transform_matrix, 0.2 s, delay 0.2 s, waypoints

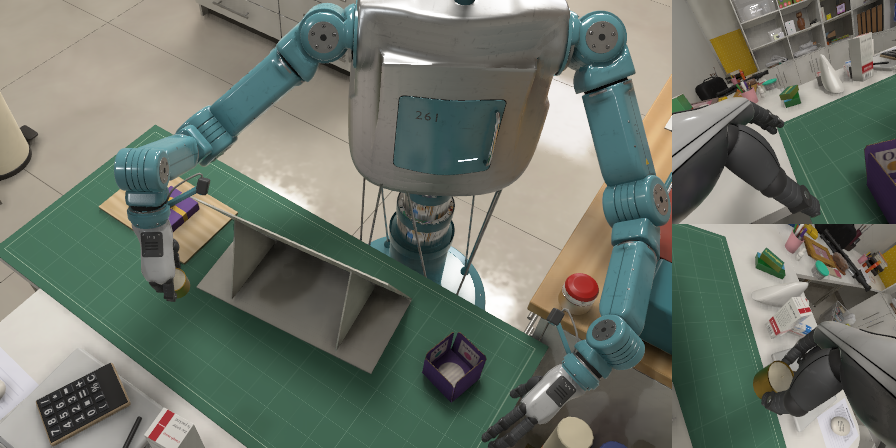R 473 -477 987, -19 -2 -98, 98 8 -19, 24, tips 15 19 124, 15 72 126, 6 44 63. L 625 100 860, -1 -49 -87, -83 49 -27, 96, tips 15 12 123, 21 -106 124, 4 -106 125. Base. Camera 1065 -150 1916, -62 -5 -78, -7 100 -1
right matrix: -0.078 0.979 -0.189 0.473 0.997 0.076 -0.018 -0.477 -0.004 -0.190 -0.982 0.987; gripper: 0.024; thumb: 0.015 0.019 0.124; index: 0.015 0.072 0.126; middle: 0.006 0.044 0.063
left matrix: -0.558 -0.830 -0.007 0.625 -0.722 0.489 -0.489 0.100 0.409 -0.268 -0.872 0.860; gripper: 0.096; thumb: 0.015 0.012 0.123; index: 0.021 -0.106 0.124; middle: 0.004 -0.106 0.125
base: 0.000 0.000 0.000

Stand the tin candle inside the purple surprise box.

right matrix: -0.080 0.979 -0.186 0.524 0.997 0.078 -0.018 -0.406 -0.003 -0.187 -0.982 1.043; gripper: 0.010; thumb: 0.016 0.034 0.122; index: 0.017 0.058 0.123
left matrix: -0.565 -0.825 -0.010 0.625 -0.716 0.497 -0.489 0.100 0.409 -0.269 -0.872 0.860; thumb: 0.014 0.011 0.123
base: -0.001 0.000 0.000
